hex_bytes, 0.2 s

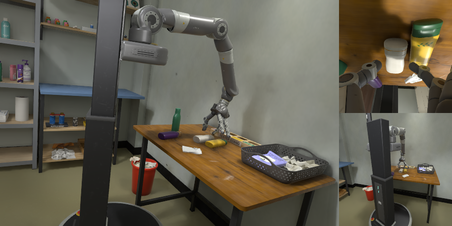R 294 334 1354, -36 90 -23, 55 0 -84, 62, tips 0 -44 176, 30 125 157, 0 42 178, -30 125 157. Base. Camera 1162, 3 19 98, 99 -13 0

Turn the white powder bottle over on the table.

80080080080080080097A800800800800800800800800800800800800800800800
